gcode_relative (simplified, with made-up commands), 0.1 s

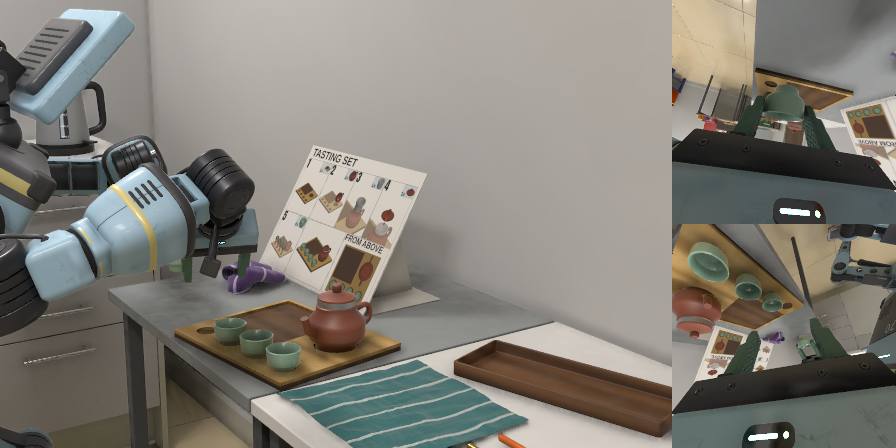R 441 -382 172, 7 64 -77, -100 10 -1, 70. L 434 -61 117, 25 -67 -70, 93 36 -1, 53. Base. Camera 180 -1722 579, 31 92 -24, 95 -32 0

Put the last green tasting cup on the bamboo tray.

T2 G91 G1 X0.0 Y0.0 Z0.0 A0.0 B0.0 C0.0 S39.0
M100 (base) 2.7 -15.5 1.7
